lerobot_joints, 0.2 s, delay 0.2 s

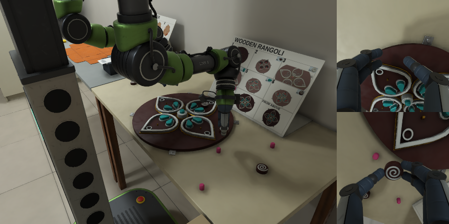R joints -8 -8 90 -25 -110 -40, 354 -228 78, 4 0 -100, 69 72 3, 29, tips 0 -23 145, 12 22 147, -12 23 147. L joints 4 -13 93 34 -55 121, 418 193 75, -1 0 -100, 75 -66 0, 38, tips 0 28 146, 12 -27 147, -12 -27 147. Torso joints 808. Base. Camera -180 -726 598, 45 72 -53, 83 -56 -5
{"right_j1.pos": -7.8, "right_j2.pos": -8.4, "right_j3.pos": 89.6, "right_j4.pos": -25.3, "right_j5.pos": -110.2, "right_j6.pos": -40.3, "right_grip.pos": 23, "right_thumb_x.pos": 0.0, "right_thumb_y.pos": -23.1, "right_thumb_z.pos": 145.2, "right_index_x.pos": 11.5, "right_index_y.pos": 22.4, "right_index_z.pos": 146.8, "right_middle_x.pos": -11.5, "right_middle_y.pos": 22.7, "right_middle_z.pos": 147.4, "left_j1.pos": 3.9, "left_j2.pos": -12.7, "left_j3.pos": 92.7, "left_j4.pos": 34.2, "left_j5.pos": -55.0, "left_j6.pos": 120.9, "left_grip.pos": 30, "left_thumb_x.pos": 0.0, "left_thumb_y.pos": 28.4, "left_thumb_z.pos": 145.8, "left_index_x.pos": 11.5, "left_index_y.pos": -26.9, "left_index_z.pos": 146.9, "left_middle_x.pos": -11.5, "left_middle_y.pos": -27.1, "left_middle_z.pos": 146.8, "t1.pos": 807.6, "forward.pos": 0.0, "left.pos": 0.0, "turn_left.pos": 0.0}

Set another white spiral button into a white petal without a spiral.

{"right_j1.pos": -7.7, "right_j2.pos": -10.4, "right_j3.pos": 92.6, "right_j4.pos": 1.8, "right_j5.pos": -112.5, "right_j6.pos": 3.0, "right_grip.pos": 11, "right_thumb_x.pos": 0.0, "right_thumb_y.pos": -17.3, "right_thumb_z.pos": 143.1, "right_index_x.pos": 11.5, "right_index_y.pos": 18.6, "right_index_z.pos": 146.0, "right_middle_x.pos": -11.5, "right_middle_y.pos": 16.7, "right_middle_z.pos": 146.0, "left_j1.pos": 29.6, "left_j2.pos": -12.8, "left_j3.pos": 92.9, "left_j4.pos": 39.9, "left_j5.pos": -70.9, "left_j6.pos": 97.7, "left_grip.pos": 31, "left_thumb_x.pos": 0.0, "left_thumb_y.pos": 28.5, "left_thumb_z.pos": 145.8, "left_index_x.pos": 11.5, "left_index_y.pos": -27.2, "left_index_z.pos": 146.8, "left_middle_x.pos": -11.5, "left_middle_y.pos": -27.2, "left_middle_z.pos": 146.8, "t1.pos": 807.6, "forward.pos": 0.1, "left.pos": 0.2, "turn_left.pos": 0.0}
